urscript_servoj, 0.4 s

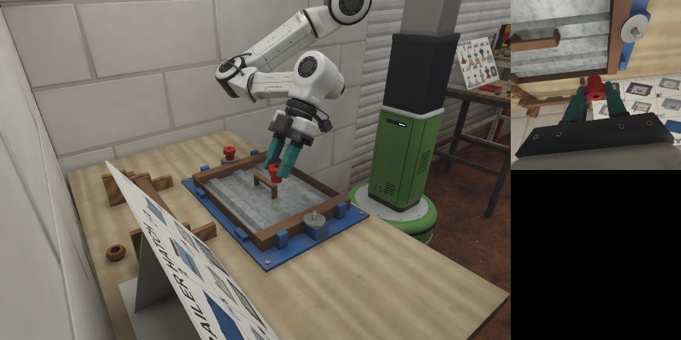R joints 36 61 -111 139 25 -103 95, 716 187 153, 51 4 -86, -10 100 -1, 35. Torso joints 522. Base. Camera 1095 696 493, -47 -74 -48, -83 55 -4
servoj([0.6203, 1.0717, -1.9445, 2.4271, 0.4291, -1.8029, 1.6510])
rq_move(159)
set_torso([0.522])
set_base([0.000, 0.000, 0.0000])

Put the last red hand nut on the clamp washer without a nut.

servoj([0.3876, 1.0015, -1.9564, 2.3243, 0.3661, -1.8370, 1.7470])
rq_move(255)
